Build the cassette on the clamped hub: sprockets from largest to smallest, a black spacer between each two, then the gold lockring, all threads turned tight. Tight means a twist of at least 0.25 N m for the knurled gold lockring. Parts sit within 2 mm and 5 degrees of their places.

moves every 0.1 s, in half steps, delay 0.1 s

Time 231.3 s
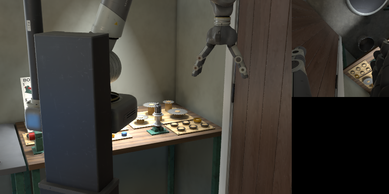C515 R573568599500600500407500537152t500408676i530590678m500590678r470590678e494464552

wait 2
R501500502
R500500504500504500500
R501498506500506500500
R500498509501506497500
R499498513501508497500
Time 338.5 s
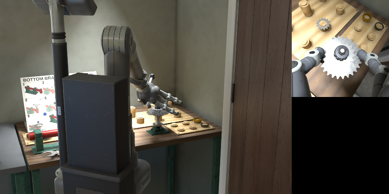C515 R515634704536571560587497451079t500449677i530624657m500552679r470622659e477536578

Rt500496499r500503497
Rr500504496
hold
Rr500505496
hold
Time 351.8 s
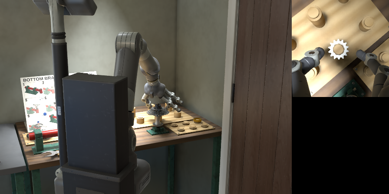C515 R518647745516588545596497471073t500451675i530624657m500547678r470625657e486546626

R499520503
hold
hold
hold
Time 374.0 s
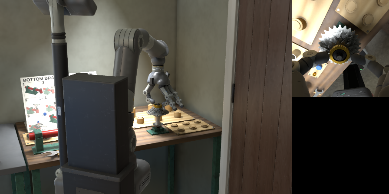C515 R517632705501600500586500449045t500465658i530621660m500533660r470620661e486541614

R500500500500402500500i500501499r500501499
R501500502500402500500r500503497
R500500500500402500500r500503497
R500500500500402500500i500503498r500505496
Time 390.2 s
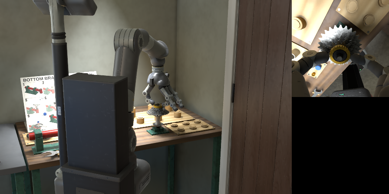C515 R517633705501600500582500443045t500464658i530620661m500532660r470620661e486541614

R500500500500402500500i500501499
R500500500500402500500
R501500502500402500500r500501499
R501500502500402500500
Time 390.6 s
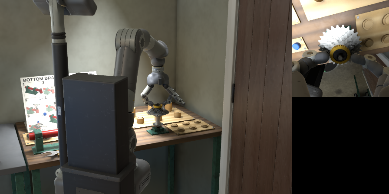C515 R517633705501600500597499523045t500464658i530624657m500532660r470623658e487541613

R500500500500402500500
R500500500500402500500
R500500500500404500500
R498500501500402500500
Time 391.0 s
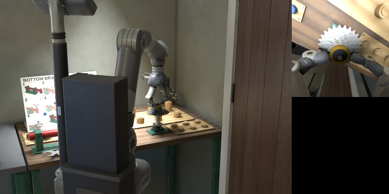C515 R517633705500600501555499584045t500464658i530624657m500532660r470623658e488541613

R500500500500402500500
R500500500500402500500
R500500500500402500500
R499498498500404500500
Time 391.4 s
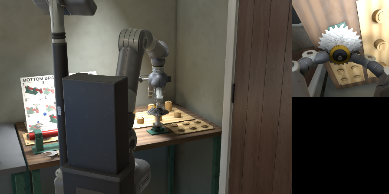C515 R517633706500600501483499598045t500464658i530624657m500532660r470623658e490541613

R499498498499404498500
R500500500499402498500
R498500501500402500500
R500500500500404500500
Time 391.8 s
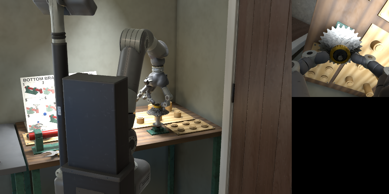C515 R516633705500600500420500560045t500464658i530624657m500532660r470623658e491542612

R499500498500402500500
R501500497498402501500
R502500499500402500500
R501500502500414500500
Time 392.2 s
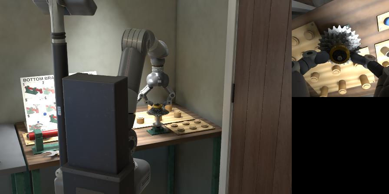C515 R516633705499600500401499490045t500464658i530624657m500532660r470623658e493542612

R500500500500434500500e513502499
R500500500500460500500
hold
R500500500500498500500
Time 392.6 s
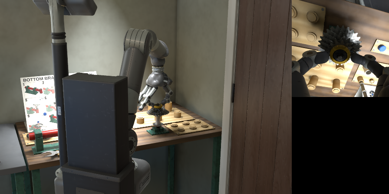C515 R517633705500600500419500442045t500464658i530624657m500532660r470623658e495542611

R500500500
hold
R500500500500502500500t500508499m500491500
R500500500500506500500t500510499m500488500
R500500500500516500500t500512499m500488500
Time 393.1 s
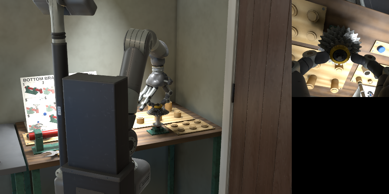C515 R516633705500600500419500441042t500466658i530624657m500531660r470623658e495542611

R500500500500530500500t500502499m500496498r500501499
R500504500500554500500t500503497i500496503m500495496r500499501
R500504500500580500500t500502497i500494505r500498502
R500502500500594500500i500494505m500495498r500498502
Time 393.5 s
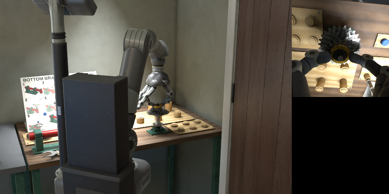C515 R516633705500600500407500463037t500468659i530623658m500528660r470623659e494542612

R500500500500596500500r500498502
R500500500500596500500i500497503
R500500500500598500500
R500500500500598500500
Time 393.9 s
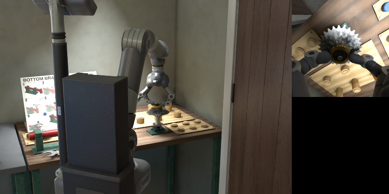C515 R516633705499600500406499534037t500468658i530618663m500528660r470620661e492542612

R502500499500596500500
R502500499500596500500i500501499
R502500499500596500500
R502502499500596500500
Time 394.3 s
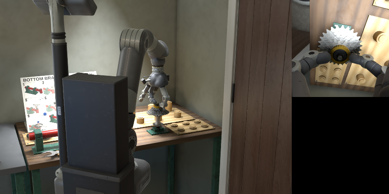C515 R516633705500600500454500589037t500468658i530617664m500528660r470620661e491542613

R502502499500596500500i500499501r500499500
R502500499500598500500
R502502499500596500500i500499501r500498501
R502502499500596500500i500501499r500497502
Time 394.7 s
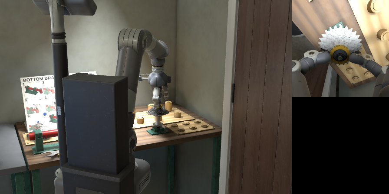C515 R517633706500600500526500597037t500468658i530617664m500528660r470618662e489541613

R502502499500596500500i500502498
R502502499500596500500
R502502499500596500500i500499500r500499501
R502502499500596500500i500497502
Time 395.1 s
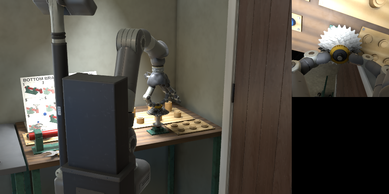C515 R517633705500600500584499554037t500468658i530618663m500528660r470616664e487541614

R499502498500598500500t500504499i500496503m500494498r500498502
R499502498500598500500t500505499i500496503r500497502
R499502498500596500500t500506498i500496503m500492497r500496503
R500502500500596500500
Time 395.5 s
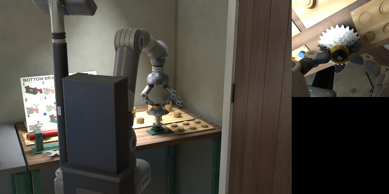C515 R517633705501600500600499492037t500468658i530615665m500528660r470615665e486541614

R500502500500596500500t500507498i500496502m500491497r500496502
R500502500500596500500i500496502m500490497r500496502
R500502500500596500500t500508497i500496502m500489496r500496502
R500502500500596500500
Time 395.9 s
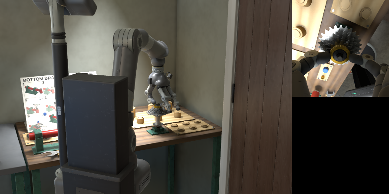C515 R517633705500600500561500421037t500468658i530609668m500528660r470609669e484541615

R500502500500596500500t500509497i500497502m500487495r500497502
R500502500500596500500i500496503r500497502
R500502500500592500500t500510496i500496503m500486494r500496503
R500502500500574500500
